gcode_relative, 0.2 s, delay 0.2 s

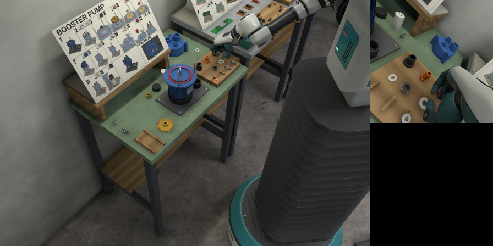R 300 -502 834, 0 2 -100, 84 -54 -1, 4, tips 17 33 107, 18 61 108, 6 43 74, -10 41 66, -21 39 60. Base. Camera 574 733 1898, -6 -63 -77, -100 9 0

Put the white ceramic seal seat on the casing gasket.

G91 G1 X-0.7 Y0.3 Z0.2 A-0.3 B0.3 C-0.1 S3.7
